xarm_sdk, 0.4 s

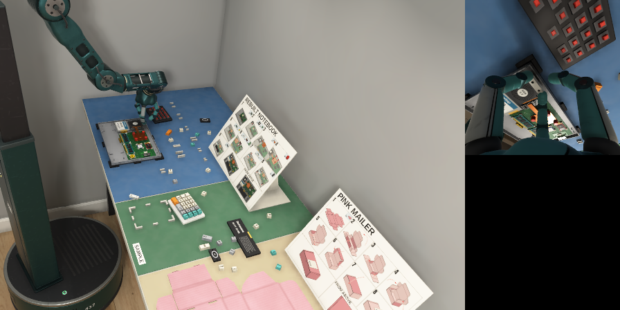R 477 69 36, 0 0 -100, 26 -97 0, 34, tips 0 -27 152, 18 10 150, -25 14 152. Base. Camera -370 -1361 1139, 57 56 -61, 76 -63 14
arm.set_servo_cartesian([477.4, 68.7, 36.4, -179.8, -0.1, 14.8])
arm.set_gripper_position(195)
arm.move_thumb(0.0, -27.2, 152.2)
arm.move_index(17.6, 10.1, 150.3)
arm.move_middle(-24.6, 14.2, 152.0)
base.move(0.0, 0.0, 0.0)

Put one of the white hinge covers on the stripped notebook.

arm.set_servo_cartesian([476.9, 68.5, 33.3, -179.9, -0.2, 15.0])
arm.set_gripper_position(109)
arm.move_thumb(0.0, -21.8, 150.4)
arm.move_index(17.5, 10.0, 150.3)
arm.move_middle(-16.9, 10.4, 149.2)
